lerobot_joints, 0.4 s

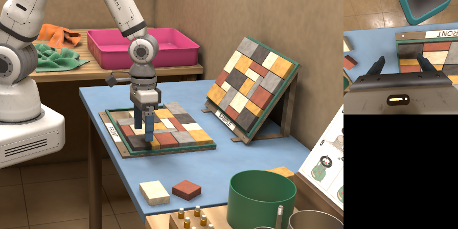R joints 55 17 133 -6 28 -27, 268 -322 71, -2 -6 -100, 39 92 -7, 91. Torso joints 423. Camera -619 -1353 661, 64 67 -37, 73 -68 5
{"j1.pos": 55.5, "j2.pos": 17.2, "j3.pos": 132.5, "j4.pos": -6.3, "j5.pos": 28.0, "j6.pos": -26.8, "grip.pos": 83, "t1.pos": 422.9}

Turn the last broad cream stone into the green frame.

{"j1.pos": 69.5, "j2.pos": 22.7, "j3.pos": 122.8, "j4.pos": -2.3, "j5.pos": 32.5, "j6.pos": -44.8, "grip.pos": 83, "t1.pos": 422.9}
